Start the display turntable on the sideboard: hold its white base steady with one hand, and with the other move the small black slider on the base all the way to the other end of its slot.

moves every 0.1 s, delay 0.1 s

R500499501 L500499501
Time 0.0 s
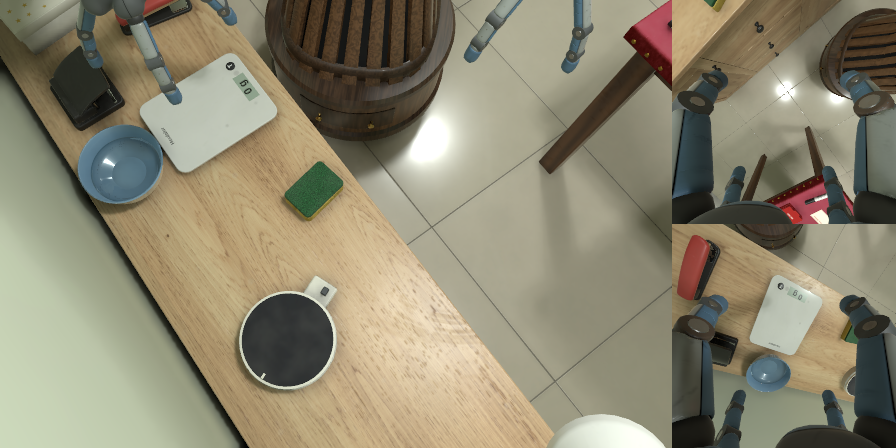C574 R431694381512599493527490404196t500390679i609500679m500609679r391500679e403639487 L570694390486599492432496573195t500610679i610500679m500390679r390500679e626644488

Lt500491504i495500502m500505502r505500502
Lt500455512i483498507m500517507r517499507
Lt500417508i445496512m499555512r555498512
Lt500393487i434495509m499566509r566497509
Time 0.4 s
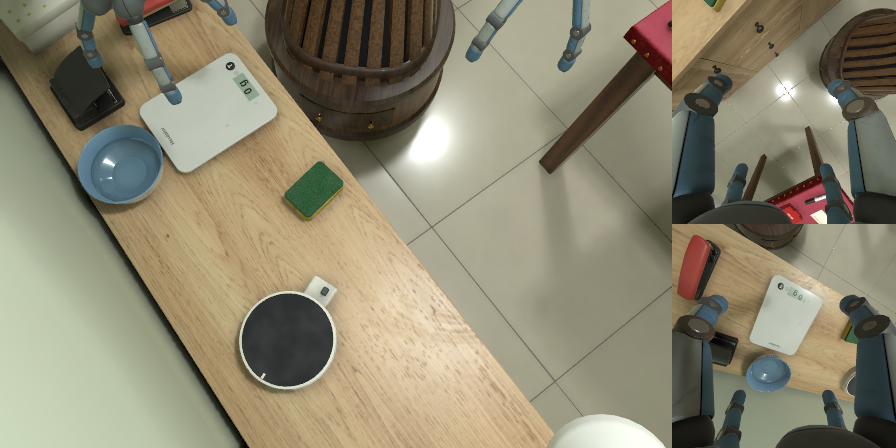C574 R431694381512599494527490404196t500390679i609500679m500609679r391500679e403639487 L570694390486599492432496573161t500581689i599499683m500401683r401500683e626644487

Lt500411472i439497502m499562502r562497502
Lt500450475i466498498m500534498r534498498
Lt500481488i492499500m500508500r508499500
Lt500494495i500500499m500500499r500500499
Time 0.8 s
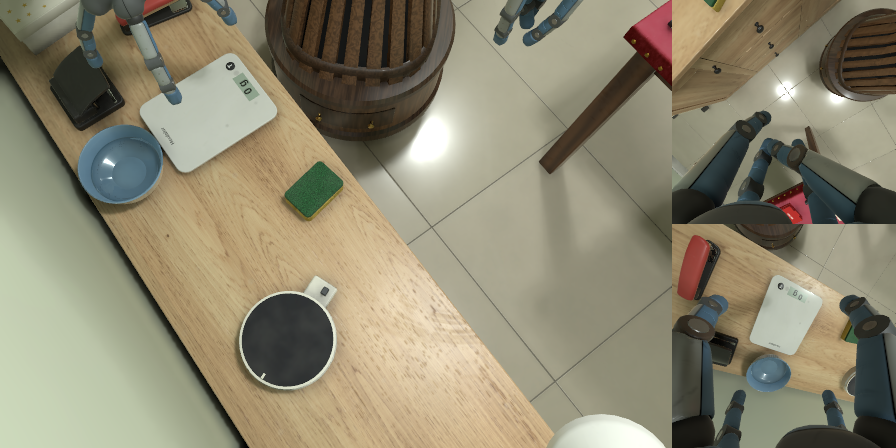C574 R431694381512599494527490404196t500390679i609500679m500609679r391500679e403639487 L570694390486599492432496573000t500478665i534495690m499467690r467496690e626644487

Lt500504503i495502490m500504490r504502490
Lt500513509i492504469m501507469r507503469
Lt500519513i500505450m501500450r499503450
Lt500515509i508503458m501496457r493502458
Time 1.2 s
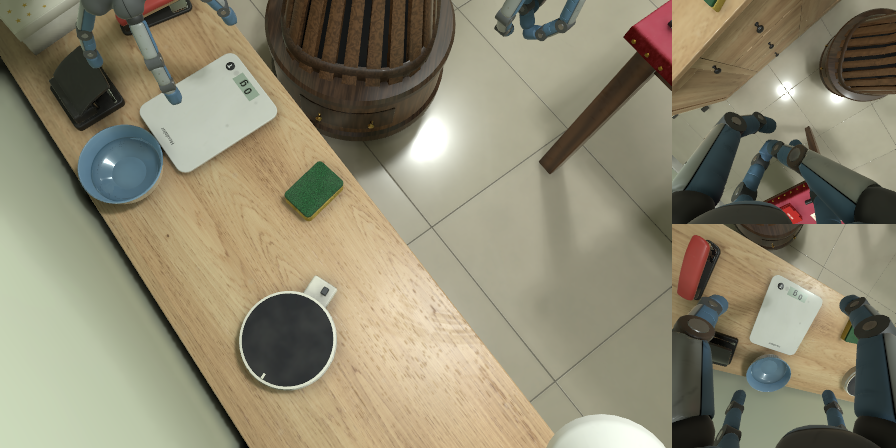C574 R431694381512599494527490404196t500390679i609500679m500609679r391500679e403639487 L570694390486599492432496573000t500478665i524498669m499468674r476499669e626644487

Lt500512507i510502475m501501471r490501475
Lt500507504i505500491m500495493r494500494
Lt500506503i503500496m500497496r497500496
Lm500498495
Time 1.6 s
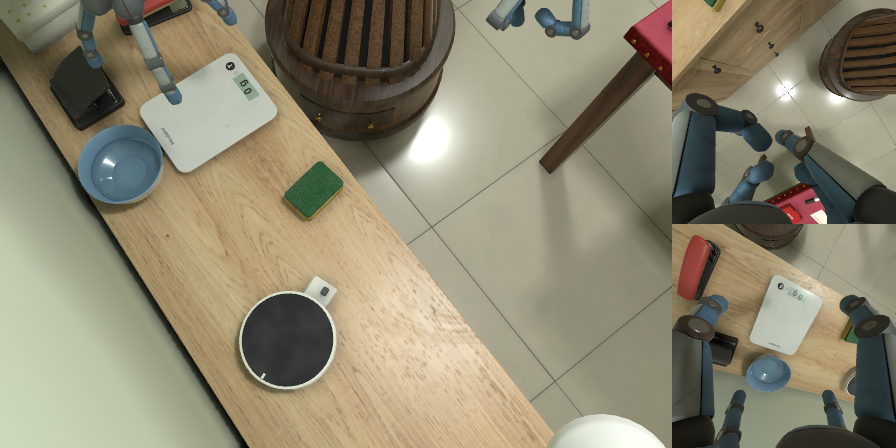C574 R431694381512599494527490404196t500390679i609500679m500609679r391500679e403639487 L570694390486599492432496573011t500497677i533500634m500467637r467500635e626644487

Lt500502501e493504501
Le483509504
Le477511506
Le475511505
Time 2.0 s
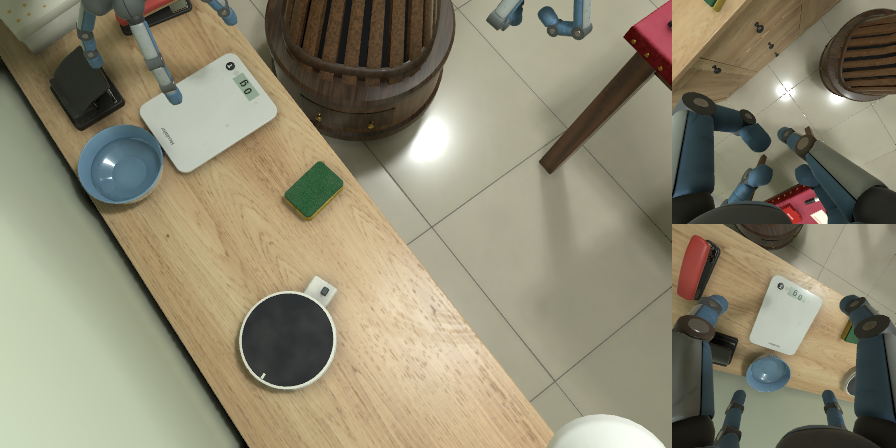C574 R431694381512599494527490404196t500390679i609500679m500609679r391500679e403639487 L570694390486599492432496573015t500500679i534500632m500466632r466500632e622646489

Le475511505
Le474510504
Le475509503
Le476508503
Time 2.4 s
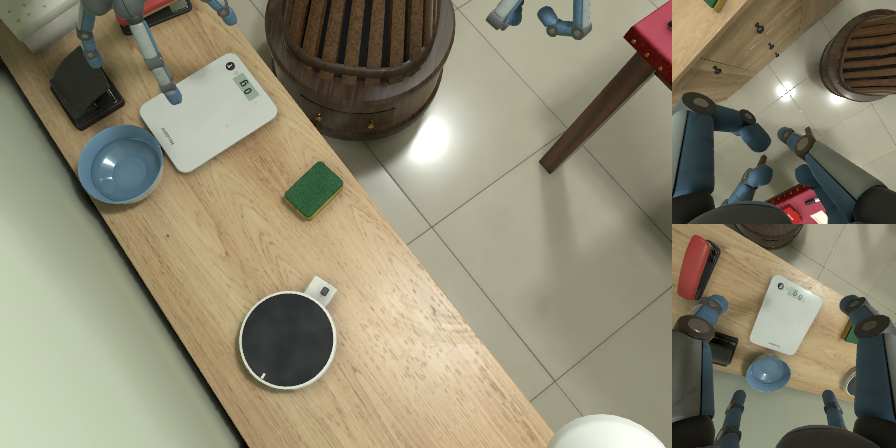C574 R431694381512599494527490404196t500390679i609500679m500609679r391500679e403639487 L570694390486599492432496573015t500500679i534500632m500466632r466500632e612650492

Le476507502
L500500502e476507502
Le476506501
Le478505500
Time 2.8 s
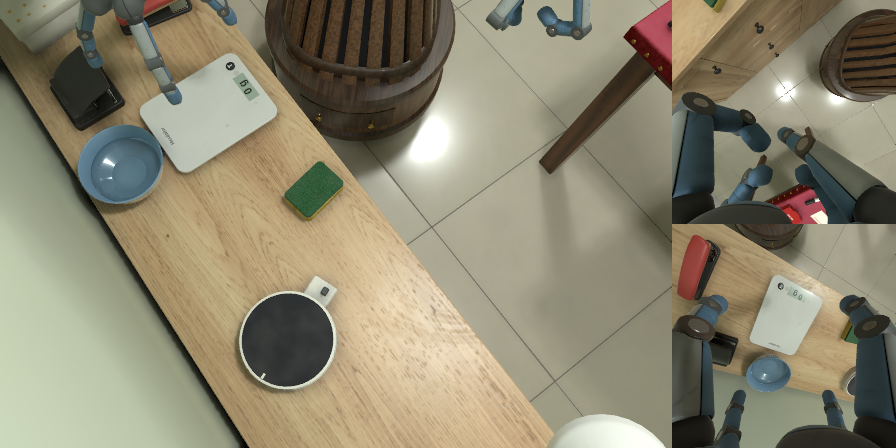C574 R431694381512599494527490404196t500390679i609500679m500609679r391500679e403639487 L570694390486599492432496573015t500500679i534500632m500466632r466500632e602653494

Le479504500
Le480504499
R502498497499499500500t500505500i495500500m500495500r505500500 L497498497499503499500
R506497489497498500500t500511500i489500500m500489500r511500500 L492497489496508498500
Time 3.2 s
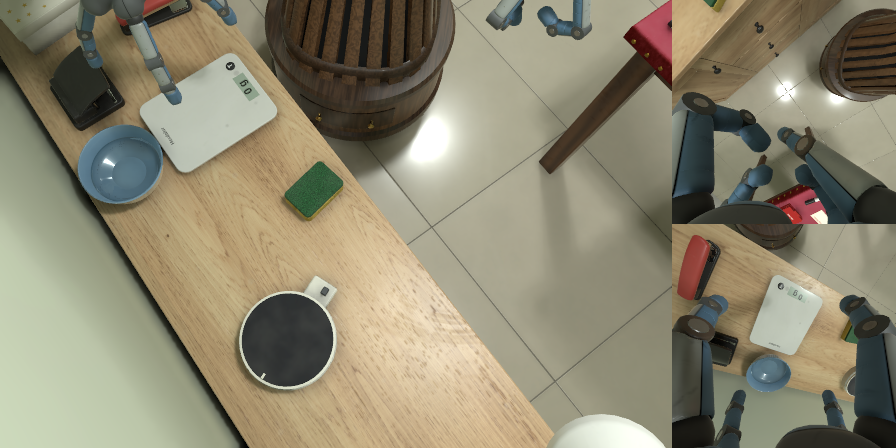C574 R431694381512599493527490404196t500391679i609500679m500609679r391500679e403639487 L570694389486599492432496573015t500500679i534500632m500466632r466500632e595655495

R511495480494496501500t500511500i489500500m500489500r511500500 L486496480493513497500
R515492472492495501500t500509500i489500500m500489500r511500500 L482495472491518495500
R516491467492494501500t500506500i489500500m500489500r511500500 L479494469489521494500
R516491467491494501500t500505500i489500500m500489500r511500500 L478494468488522494500
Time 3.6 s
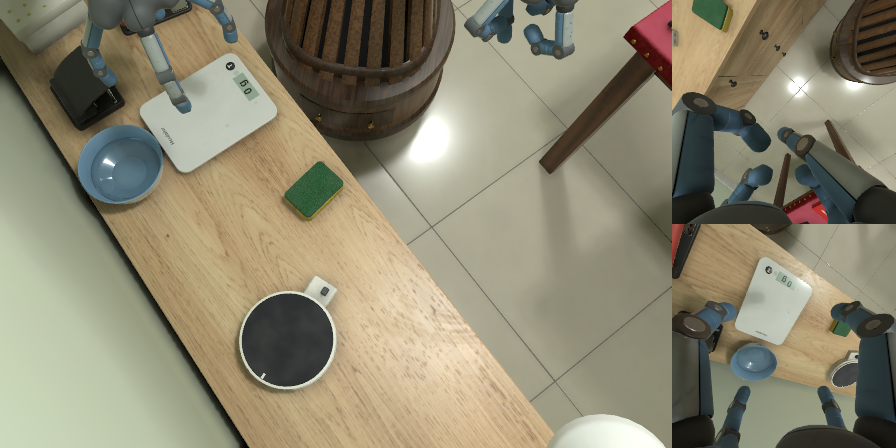C574 R436691370512598486533482407171t500404679i595500679m500595679r405500679e403637482 L563692379488598484451508587015t500500679i534500632m500466632r466500632e584656490

R517490467490494501500t500506500i489500500m500489500r511500500 L478493467488522494500
R518489467490494501500t500507500i489500500m500489500r511500500e499489478 L479492467488521495500
R517489467491493501500t500508500i489500500m500489500r511500500 L479492467488521495500
R517490467491493501500t500508500i489500500m500489500r511500500 L479493467488522494500
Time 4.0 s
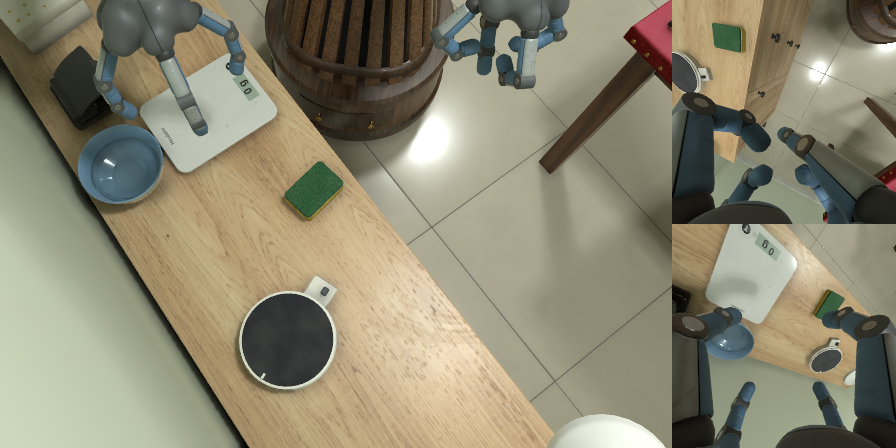C574 R443688354512596475542472414149t500412679i581500679m500581679r419500679e403633472 L554689363488595472483526595015t500500679i534500632m500466632r466500632e565655484

R517490467490494501500t500509500i489500500m500489500r511500500 L480493467488522494500
R517490467490494501500t500509500i496500500m500496500r504500500 L481493467488521495500
R517490467490494501500t500509500i495500500m500495500r505500500 L480493467488521495500
R517490467490494501500t500509500 L480492467488522495500
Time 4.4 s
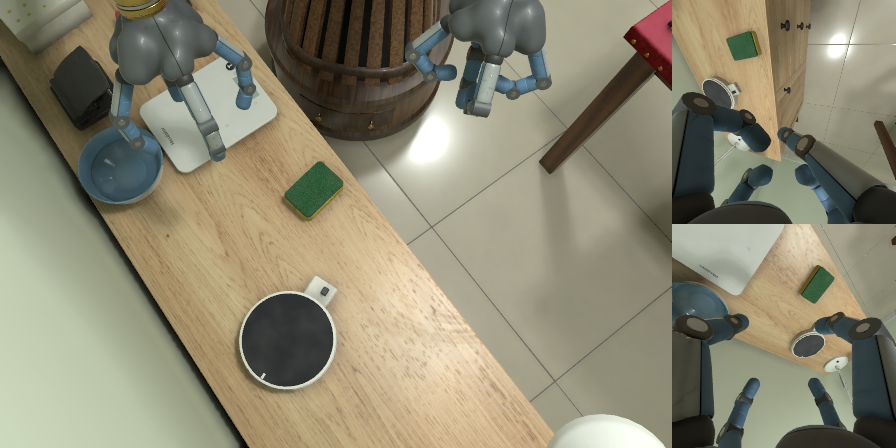C574 R451684338514592464551462423128t500424679i571500679m500571679r429500679e404628463 L544687348484591461517541589015t500500679i534500632m500466632r466500632e553653477

R517490467490494501500t500500499i496500499m500496499r504500499e505487478 L480493467488522495500
R517490467491494501500t500507499i485500498m500485498r515500498 L480493467488522495500
R517491467491494501500t500504500i499500500m500499500r501500500 L480493467488522495500
R517491467490494501500t500509499i493500499m500493499r507500499 L480493467488522495500e486490477
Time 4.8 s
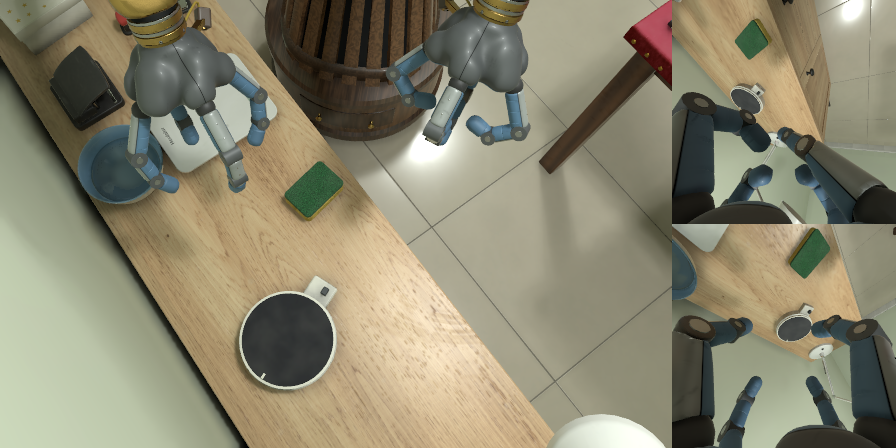C574 R458680323516587454559454434111t500431679i561500678m500561678r439500678e407623453 L534684333476585453549552570015t500500679i534500632m500466632r466500632e546649469

R517490467490493501500t500500501i507500501m500507501r493500501 L480494467488522495500e487489475
R517491467490493501500t500499500 L480494467488521496500e491487473
R516492466490494501500 L481494466488521496500e494485471
R517492467491494501500t500499500 L481494466488522495500e495484468
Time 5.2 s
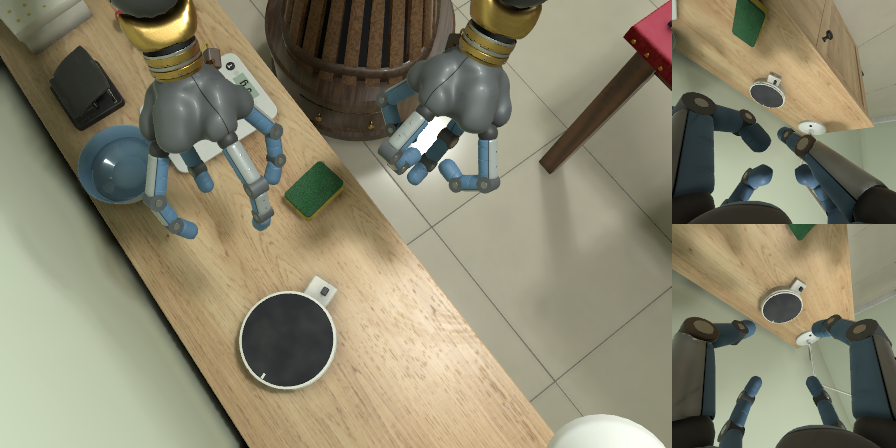C574 R466676307520580444566447447113t500433679i566500679m500566679r434500679e411618445 L525681317466579449572557540015t500500679i534500632m500466632r466500632e541644458

R516493468491494501500 L481495467488521495500e496483467
R515495469491495501500 L482496469489520496500
R513496474492496501500 L485496475491517497500
R509497483494497501500 L490497482493512498500
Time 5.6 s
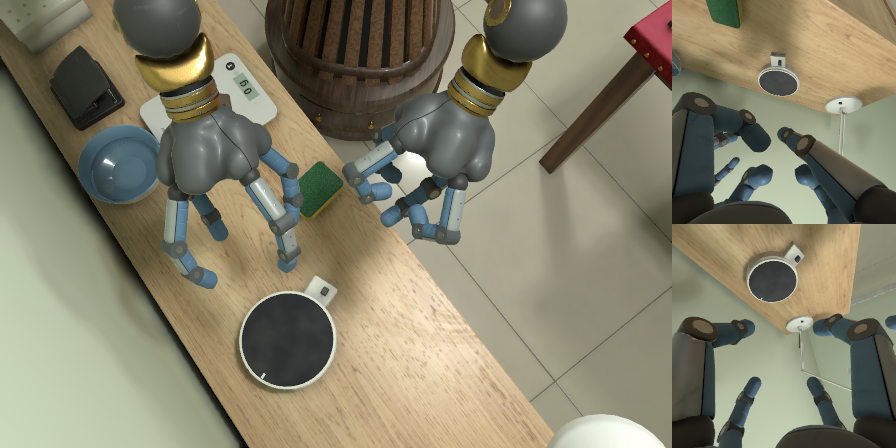C574 R473674291524573436571442460115t500433679i567500679m500567679r433500679e418612435 L516680302455574449583555506015t500500679i534500632m500466632r466500632e540637444

R505498491497498500500 L495498491496507499500
R502498498 L498498498
R500498502499500500500 L500499501499500500500
hold
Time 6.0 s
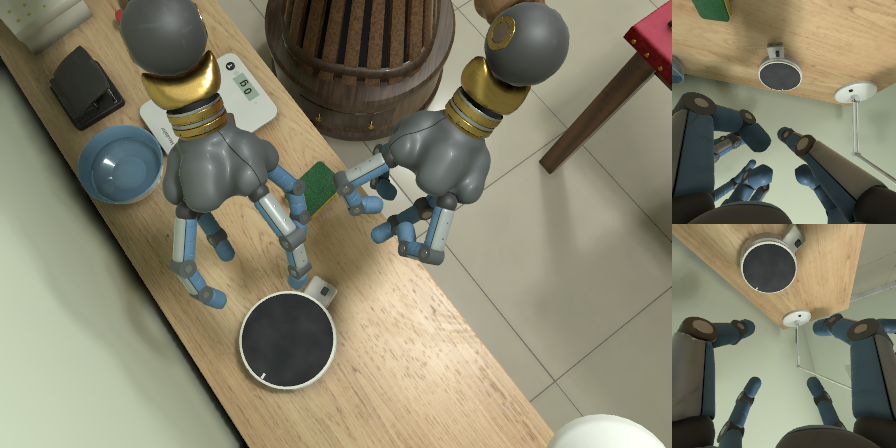C574 R475673287525571434572441464115t500433679i567500679m500567679r433500679e422610432 L513679298452572450584553496015t500500679i534500632m500466632r466500632e540634439

hold
hold
L502499501
R501499502 L502499502
